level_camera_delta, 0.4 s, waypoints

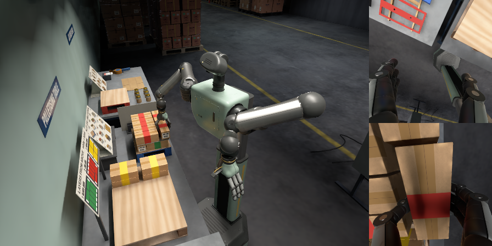R -219 1123 1653, 0 100 0, 96 0 29, 66, tips 0 -44 145, 23 40 147, 0 40 147, -23 40 147. L 159 812 725, 0 100 0, -60 0 80, 126, tips 0 76 145, 23 -74 147, 0 -74 147, -23 -74 147. Base. Camera 1364, -2 55 84, 100 3 0

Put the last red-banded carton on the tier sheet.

R499510501500500500485t500517498i500490499m500490499r500490499 L501500499 B500500500
